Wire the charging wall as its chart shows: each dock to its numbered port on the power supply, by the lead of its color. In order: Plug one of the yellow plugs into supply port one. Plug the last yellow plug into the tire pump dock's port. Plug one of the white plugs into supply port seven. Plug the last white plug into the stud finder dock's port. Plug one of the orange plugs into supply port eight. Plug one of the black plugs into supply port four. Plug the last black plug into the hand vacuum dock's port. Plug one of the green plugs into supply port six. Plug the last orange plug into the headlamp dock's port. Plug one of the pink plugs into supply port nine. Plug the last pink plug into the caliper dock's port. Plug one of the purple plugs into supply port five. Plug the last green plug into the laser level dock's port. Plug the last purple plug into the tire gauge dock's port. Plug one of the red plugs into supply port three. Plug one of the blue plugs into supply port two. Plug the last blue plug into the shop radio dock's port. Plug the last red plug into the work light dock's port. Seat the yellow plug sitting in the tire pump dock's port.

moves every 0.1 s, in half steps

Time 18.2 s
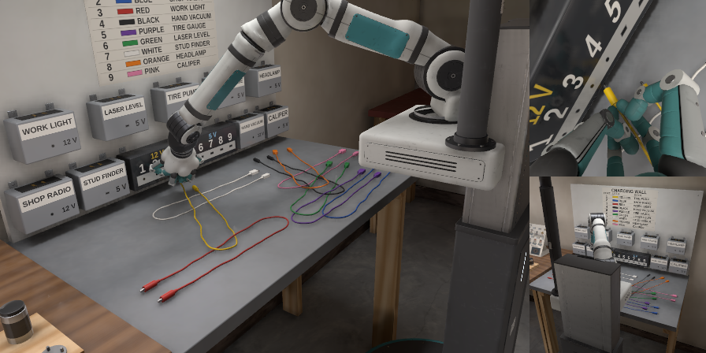C521 R429620561474577558531563429014t500528600i526492608m508498643r492498642l474491608e523504518

hold
Rr512497494
Rm488498495
hold
hold
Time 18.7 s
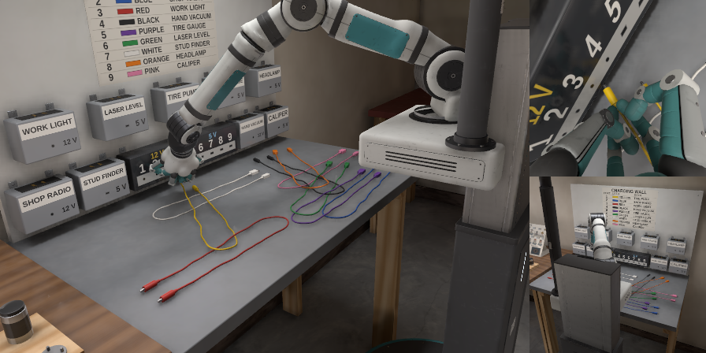C521 R429620561474577558531563429014t500528600i526492608m508498643r492498642l474491608e523504518

hold
R512478489500496500500
R521456475498492499500
R529436463498488499500
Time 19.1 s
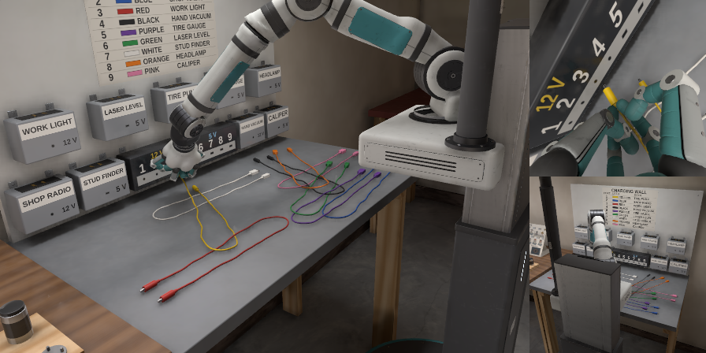C521 R432614557472578556534563430014t500528600i526492608m508498643r492498642l474491608e525499516

R535426457500486500500
R536420449500482500500
R535424444498480499500
R534434436498480499500
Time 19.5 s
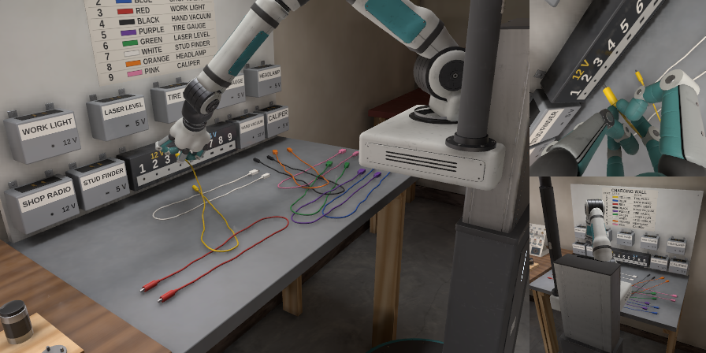C521 R438599547465578552542563435014t500528600i526492608m508498643r492498642l474491608e537482512

R527448425498478499500
R509484423498476499500
R489522433497476497500
R468548468499484496500
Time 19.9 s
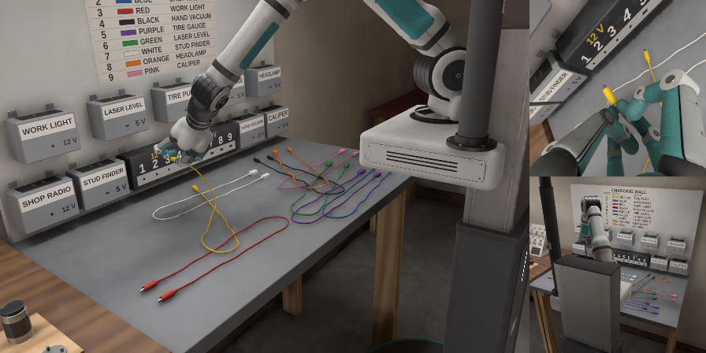C521 R439597529457579543555561443014t500528600i526492608m508498643r492498642l474491608e542477507

R454556506499492497500
R452556530498496499500
R455552540
R457544540
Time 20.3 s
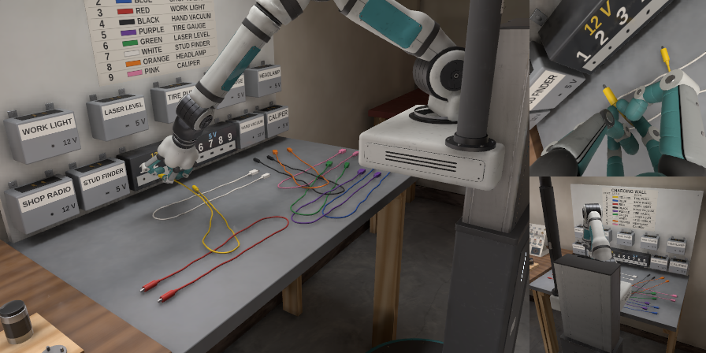C521 R428610536457580542557560445014t500528600i526492608m508498643r492498642l474491608e532489509

R458534539
R464522532
R472512527
R487504515
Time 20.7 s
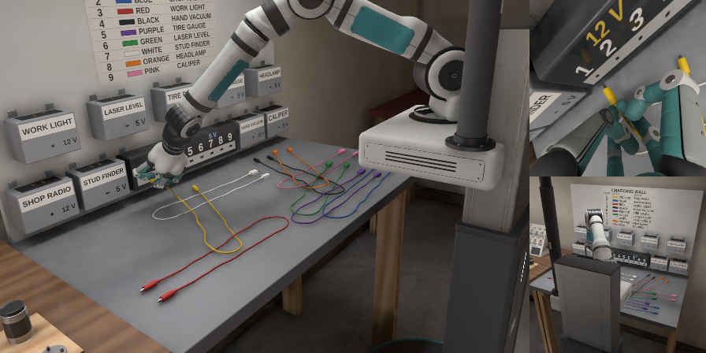C521 R420615542456580542557560444014t500528600i526492608m508498643r492498642l474491608e526498513

R499500504
hold
hold
hold
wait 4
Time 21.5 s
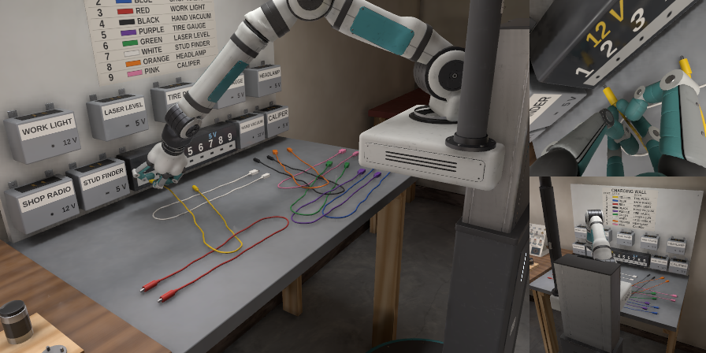C521 R420615542456580542557561445014t500528600i526492608m508498643r492498642l474491608e525499513

hold
hold
hold
R496496507
R488494511498498499500
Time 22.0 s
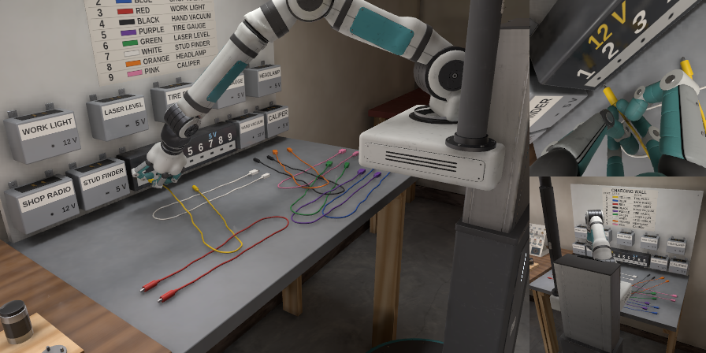C521 R419615543456580542557560445014t500528600i526492608m508498643r492498642l474491608e525499513

R488496511
R492496510
R496498507
R498498506
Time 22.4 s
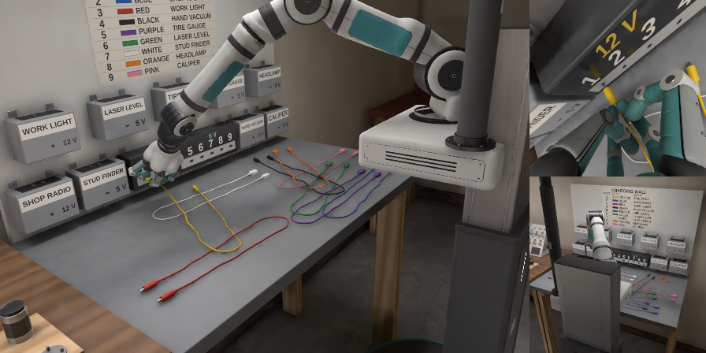C521 R416615545456580541558560445014t500528600i526492608m508498643r492498642l474491608e524501515

R499496504
R499496504
R499496504
R496496505
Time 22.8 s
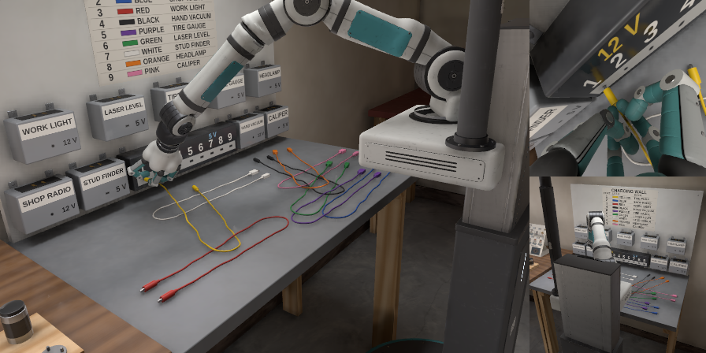C521 R415614545456580541558560445014t500528600i526492608m508498643r492498642l474491608e524501515

R496496505
R496496507
R496494507
R496494507
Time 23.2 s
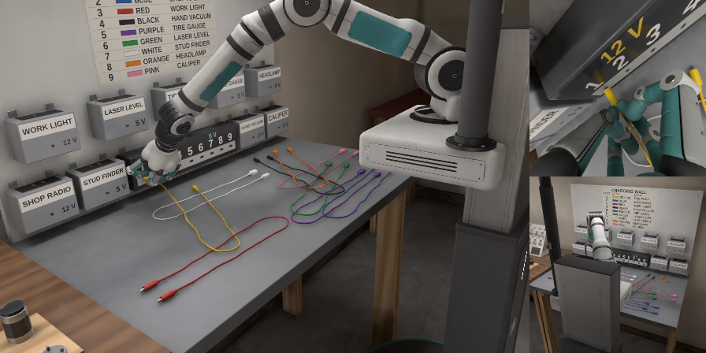C521 R415614546456580541558560445014t500528600i526492608m509498643r492499642l474491608e524502515

hold
hold
R496498507
R493496508
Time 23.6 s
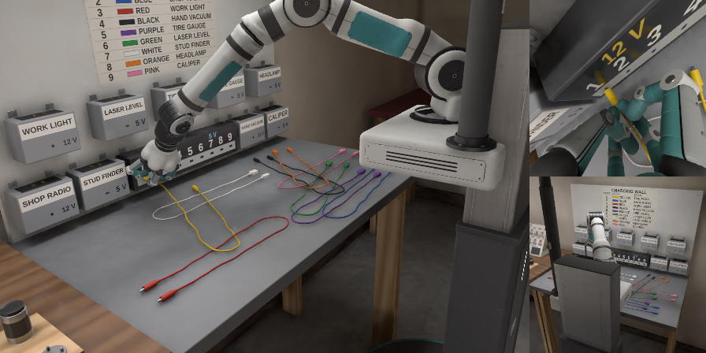C521 R414614546456580541558560445014t500528600i526492608m509499644r493500642l474491608e523502516

R491494509
R491492509r511494493
Rm487495493r511493492
R491498509r511492492
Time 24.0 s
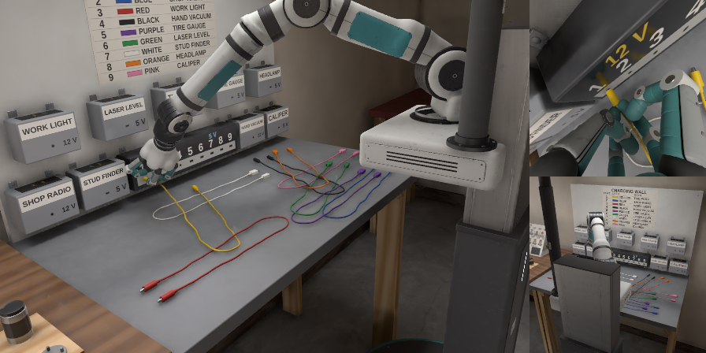C521 R414613546456580541558559445014t500528600i526492608m509500644r493502643l474491608e523503516

R490500511
Rr511492491
R494496511
R494492511
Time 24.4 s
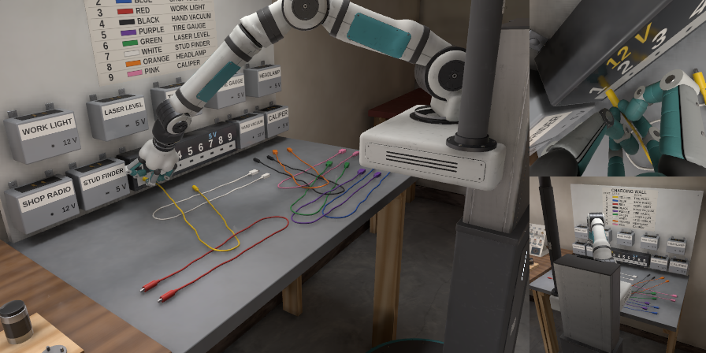C521 R413614547457580540558559444014t500528600i526492608m509501644r492502643l474491608e523504516

R494492513
R494492511
R496492511
R496496511
R494498511
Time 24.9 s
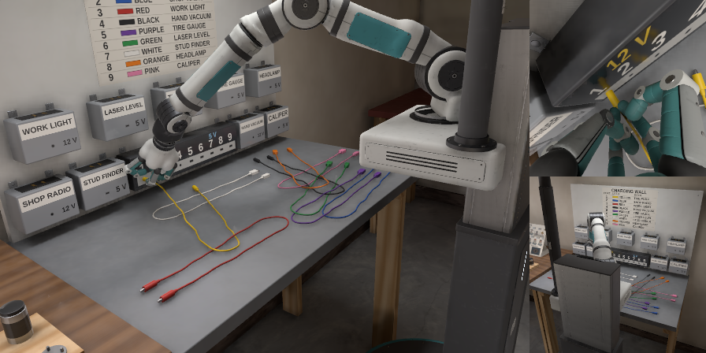C521 R413614547456580540558559444014t500528600i526492608m508502645r492503644l474491608e523503516

hold
R492496510
R492494510
hold
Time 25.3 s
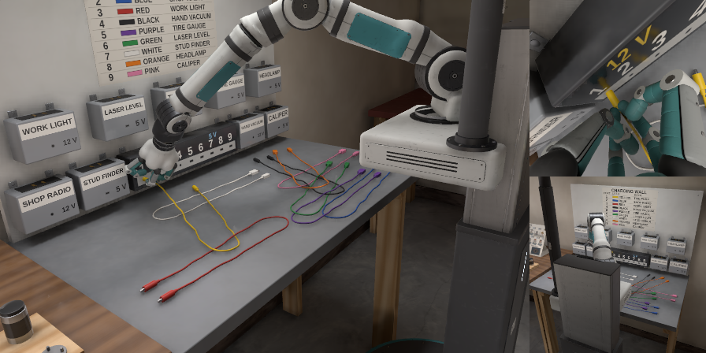C521 R413614547457581540558559444014t500528600i526492608m508502645r492503644l474491608e523504516

hold
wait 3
Rm504505501r496505501
hold
Rm504505501
